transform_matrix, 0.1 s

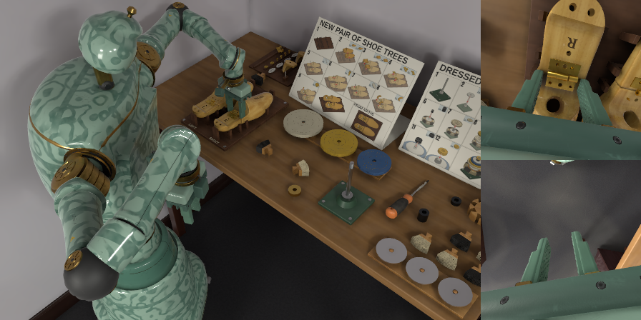R 325 -249 1118, 0 0 -100, 21 98 0, 30. L 331 355 923, 0 -1 -100, -79 61 -1, 48. Base. Camera 577 -924 1982, -13 70 -71, 99 13 -6
right matrix: -0.977 0.214 -0.003 0.325 0.214 0.977 -0.004 -0.249 0.002 -0.005 -1.000 1.118; gripper: 0.030
left matrix: -0.610 -0.792 0.000 0.331 -0.792 0.610 -0.013 0.355 0.011 -0.008 -1.000 0.923; gripper: 0.048
base: 0.000 0.000 0.000

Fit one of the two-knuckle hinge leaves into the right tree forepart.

right matrix: -0.977 0.214 -0.003 0.325 0.214 0.977 -0.004 -0.248 0.002 -0.005 -1.000 1.118
left matrix: -0.611 -0.792 -0.002 0.330 -0.792 0.611 -0.014 0.354 0.012 -0.007 -1.000 0.923; gripper: 0.053
